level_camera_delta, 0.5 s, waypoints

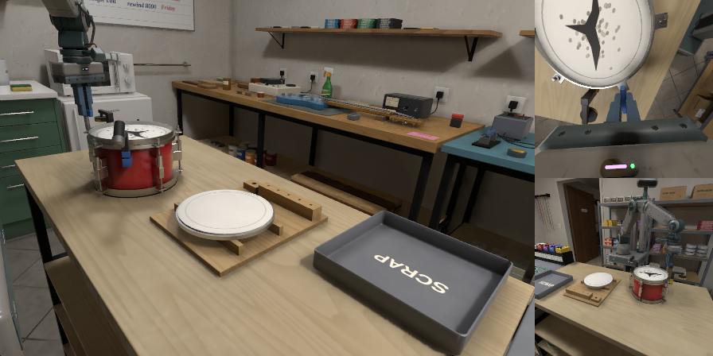R -472 187 878, 1 100 0, -44 0 -90, 8. Base. Camera 381, 2 37 93, 100 -6 0

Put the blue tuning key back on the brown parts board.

R519471498500476501492 B500500500
